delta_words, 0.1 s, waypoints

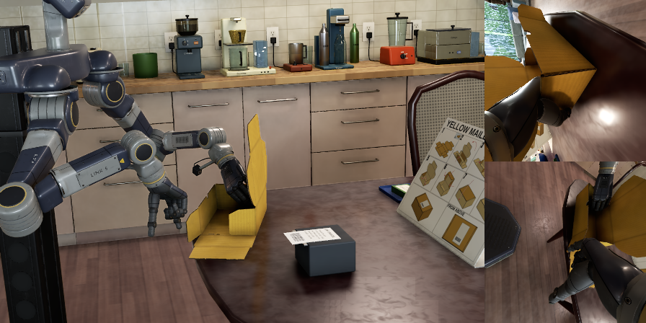R -213 554 1577, 0 98 -19, 48 17 86, 72, tips 15 -12 123, 15 106 123, 6 44 74, -10 40 66, -21 39 60. L 6 597 1891, 67 74 4, 12 -17 98, 5, tips 13 -38 123, 20 -59 124, 4 -59 124, -12 -58 120, -28 -59 109. Base. Camera 1368, -1 24 97, 100 4 0

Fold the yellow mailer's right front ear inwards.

R right 40 away 10 tipleft 1 open 1i500500500m500500500r500500500l500500500 L right 2 down 10 away 3 tipright 1 close 5t504486495i500507498m500501500r500501499l500500500 B500500500
